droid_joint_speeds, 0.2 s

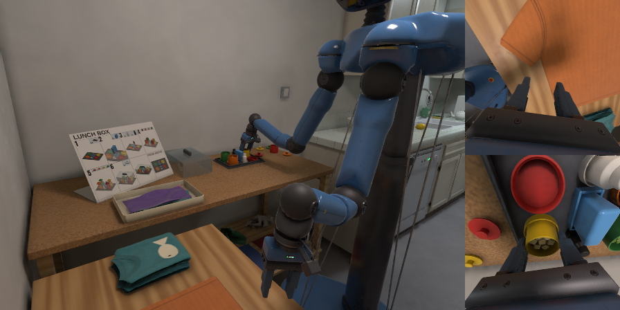R joints 49 18 95 0 -93 -1, 428 -615 50, 23 -25 -94, 75 66 0, 57. L joints 46 15 102 5 -111 -128, 404 529 49, 12 1 -99, 99 10 12, 47. Torso joints 690. Base. Camera 516 1019 516, -1 -96 -29, -100 0 2

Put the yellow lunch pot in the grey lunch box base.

[0.01, 0.00, -0.02, 0.00, 0.02, -0.01, 0.42, -0.01, 0.00, 0.00, 0.00, 0.00, 0.00, 0.50, 0.000, 0.000, 0.000, 0.00]
